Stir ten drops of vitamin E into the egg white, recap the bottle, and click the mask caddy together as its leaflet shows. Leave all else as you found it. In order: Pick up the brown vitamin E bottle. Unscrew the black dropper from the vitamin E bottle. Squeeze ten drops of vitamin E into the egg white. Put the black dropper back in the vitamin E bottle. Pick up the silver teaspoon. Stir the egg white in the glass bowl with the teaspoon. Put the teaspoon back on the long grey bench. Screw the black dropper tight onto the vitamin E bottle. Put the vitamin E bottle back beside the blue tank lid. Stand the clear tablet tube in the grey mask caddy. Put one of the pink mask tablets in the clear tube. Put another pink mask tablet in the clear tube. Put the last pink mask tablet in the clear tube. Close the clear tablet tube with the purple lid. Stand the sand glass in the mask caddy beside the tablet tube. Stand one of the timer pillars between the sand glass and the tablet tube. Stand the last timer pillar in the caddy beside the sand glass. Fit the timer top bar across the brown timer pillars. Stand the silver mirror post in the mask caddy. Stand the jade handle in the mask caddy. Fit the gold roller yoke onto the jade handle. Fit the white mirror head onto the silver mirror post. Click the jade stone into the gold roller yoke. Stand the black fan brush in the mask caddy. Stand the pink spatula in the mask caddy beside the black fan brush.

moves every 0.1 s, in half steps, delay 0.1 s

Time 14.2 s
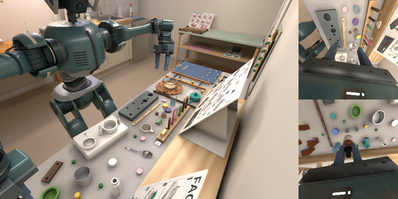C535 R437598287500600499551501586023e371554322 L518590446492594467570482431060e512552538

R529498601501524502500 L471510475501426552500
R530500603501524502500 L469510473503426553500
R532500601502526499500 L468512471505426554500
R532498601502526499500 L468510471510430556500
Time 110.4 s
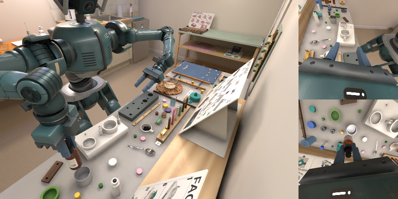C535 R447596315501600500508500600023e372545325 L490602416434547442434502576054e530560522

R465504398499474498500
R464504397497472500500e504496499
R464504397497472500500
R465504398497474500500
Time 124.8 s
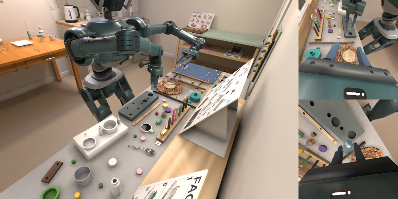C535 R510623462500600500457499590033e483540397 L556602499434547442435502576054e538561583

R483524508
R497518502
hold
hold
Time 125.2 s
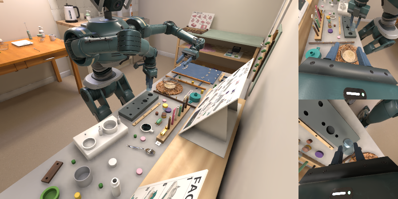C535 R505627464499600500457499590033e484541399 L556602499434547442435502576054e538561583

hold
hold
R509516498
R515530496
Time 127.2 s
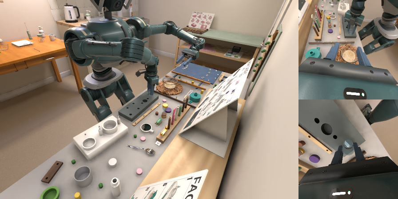C535 R508639463500600500457499590033e486548400 L556602499434547442435502576054e538561583

R500510500
R500510500
R500510500
hold
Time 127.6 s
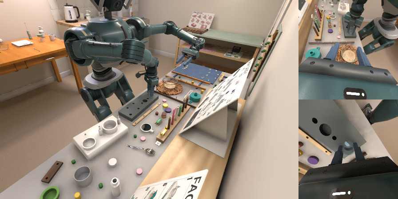C535 R508641463500600500457500590033e487550401 L556602499434547442435502576054e538561583

R500500500
hold
hold
hold
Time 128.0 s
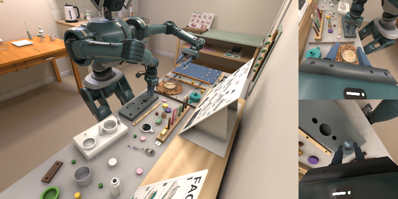C535 R508641463500600500457500590033e487550401 L556602499434547442435502576054e538561583

hold
hold
R499500498500500500514
hold
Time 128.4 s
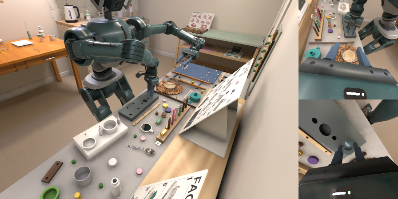C535 R508641463500600500457499590033e487550401 L556602499434547442435502576054e538561583

hold
hold
hold
R500486500
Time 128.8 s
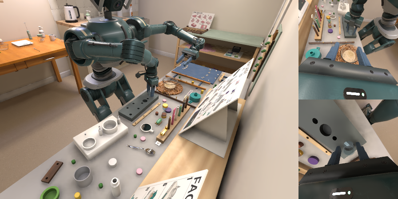C535 R507641463500600500457500590047e487550401 L556602499434547442435502576054e538561583

R503470500
R516456495
R536452488
R564472479
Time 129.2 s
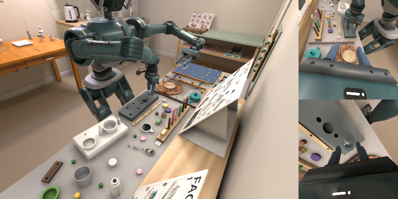C535 R509635463500600500457500590047e485547400 L556602499434547442435502576054e538561583

R587498472
R582518473
R566530478
R539534485499498498500
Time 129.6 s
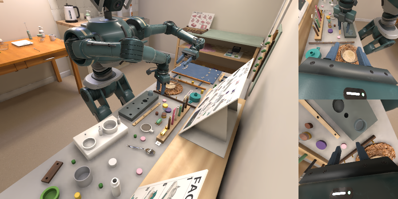C535 R527634457499600501457499590047e487551400 L556602499434547442435502576054e538561583

R516532495
R504520499
hold
hold
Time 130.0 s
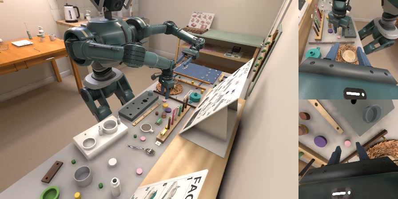C535 R531639455500600500456500590047e487554402 L556602499434547442435502576054e538561583

R498500501
hold
hold
R502508499500500500491
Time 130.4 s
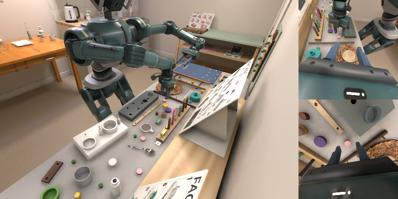C535 R530639455500600500456500590047e487554402 L556602499434547442435502576054e538561583

R503518498
R503530498
R503536500
R502530499
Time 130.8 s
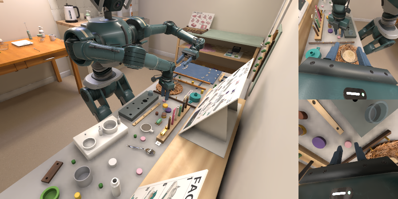C535 R531643455500600500456500590038e488557402 L556602499434547442435502576054e538561583

R500520500
R500510500
R500504500
hold
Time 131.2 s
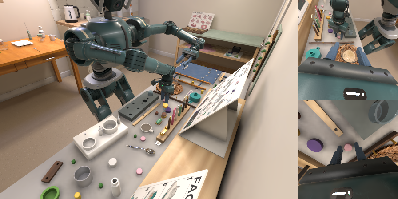C535 R531648455500600500456500590038e488560403 L556602499434547442435502576054e538561583

R500500500500502500462
hold
hold
hold
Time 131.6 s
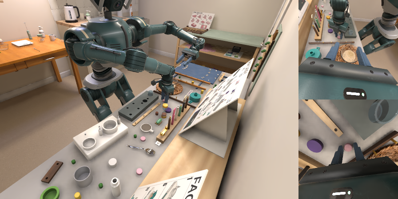C535 R531648455500600500457500590028e488560403 L556602499434547442435502576054e538561583

hold
hold
hold
hold
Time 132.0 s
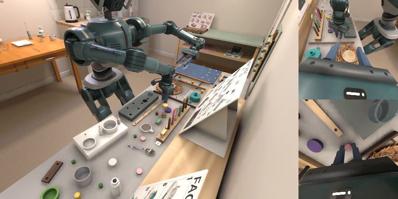C535 R531648455500600500457500590023e488560403 L556602499434547442435502576054e538561583

R500488500
R500472500
R497448500
R492432503
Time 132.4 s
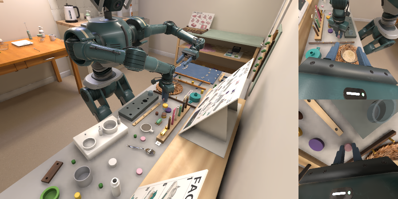C535 R531645455500600500457500590023e488558402 L556602499434547442435502576054e538561583

R468436511
R445446520e488448491
R427460526e487456490
R421474528e490468493
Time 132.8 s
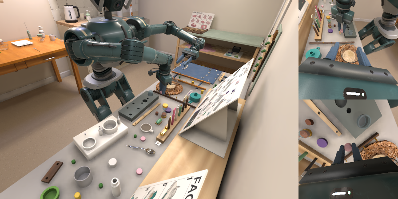C535 R524631458500600500457500590023e486547400 L556602499434547442435502576054e538561583

R431488525
R446500521
R467512513
R488520504
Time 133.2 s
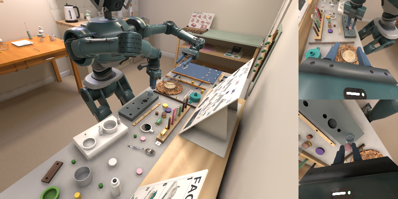C535 R509628463500600500457500590023e484542399 L556602499434547442435502576054e538561583

R498516501
hold
R500500500
hold
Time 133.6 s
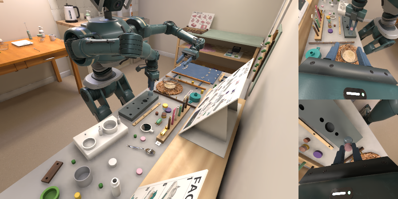C535 R508631464500600500457500590023e485544400 L556602499434547442435502576054e538561583

hold
hold
R500504500
R500510500
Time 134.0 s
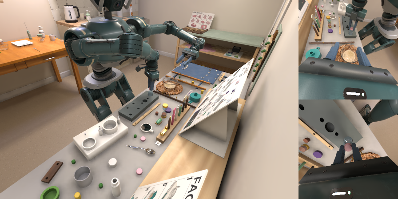C535 R508631464500600500457500590023e485544400 L556602499434547442435502576054e538561583

R500512500
R499512498
R499512498
R500510500
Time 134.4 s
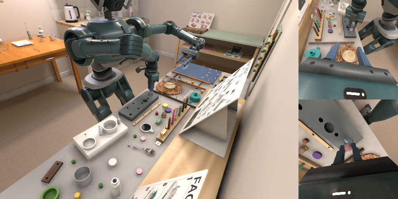C535 R508633464500600500457500590023e485545400 L556602499434547442435502576054e538561583

R500510500
R500512500
R500510500
hold
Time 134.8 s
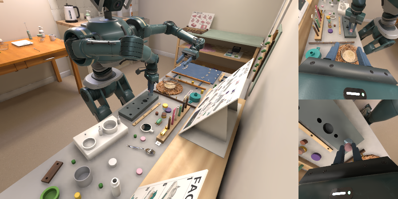C535 R508636463500600500457500590023e486547400 L556602499434547442435502576054e538561583

R500500500
hold
hold
hold
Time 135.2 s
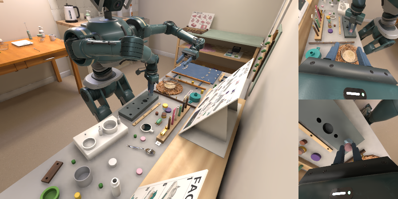C535 R508636463500600500457500590023e486547400 L556602499434547442435502576054e538561583

hold
hold
R500500500500500500510
hold
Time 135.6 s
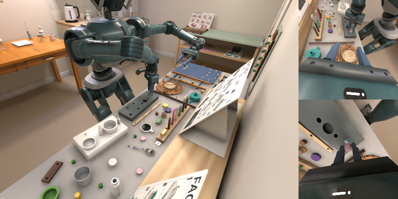C535 R508636463500600500457500590023e486547400 L556602499434547442435502576054e538561583

hold
hold
R500498500
R500486500
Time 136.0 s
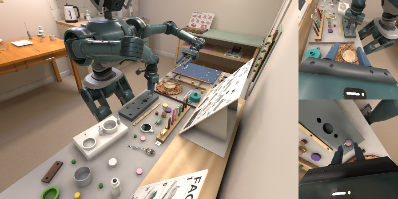C535 R508636463500600500457500590033e486547400 L556602499434547442435502576054e538561583

R501472494500500500514
R499468466
R496470432
R495476411
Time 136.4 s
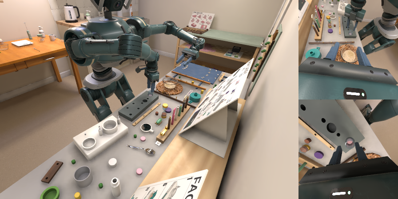C535 R508631460500600500457500590046e483544397 L556602500434547441435502576054e538561583

R496480402
R495482401
R495480401
R495480401
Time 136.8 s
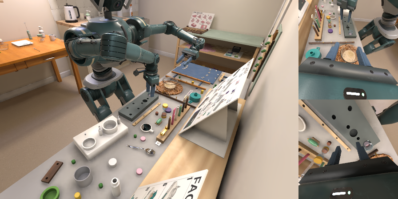C535 R507626439500600500457500590047e470540381 L556602499434547441435502576054e538561583

R495482401e431488452
R495482401
R496480402
R496482402
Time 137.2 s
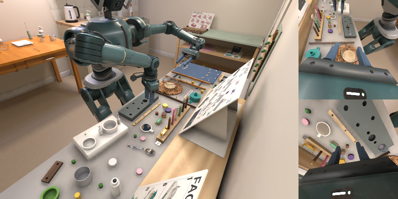C535 R505622417500600500457500590047e454539370 L556602499434547441435502576054e538561583

R495482401
R497480400
R496484402
R496498405e460506487
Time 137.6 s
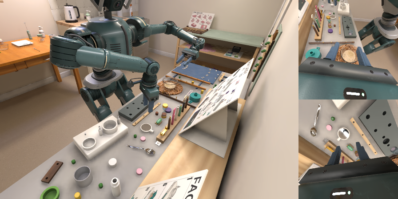C535 R504617395500600500457500590047e440540363 L556602499434547442435502576054e538561583

R498518414
R499554443
R499584476
R498586494
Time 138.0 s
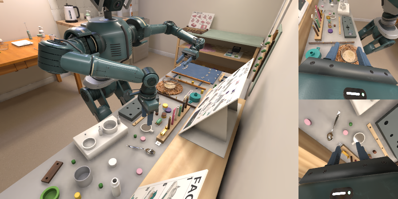C535 R503622377500600500457500590047e434544361 L556602499434547442435502576054e538561583

R500572500
R501552502499498498500
R500536500
R500518500e503502500
